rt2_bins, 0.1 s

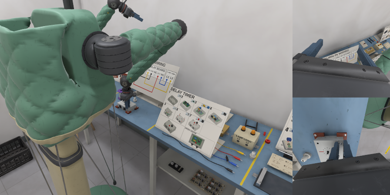R 467 143 54, 0 0 -100, -98 -21 0, 16. L 728 244 656, 74 -45 -51, -56 -82 -9, 110. Base. Camera -373 -815 840, 65 59 -49, 67 -74 -1

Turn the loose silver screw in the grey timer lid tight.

0 128 128 128 128 128 128 255 128 128 128 128 128 128 0 128 128 128
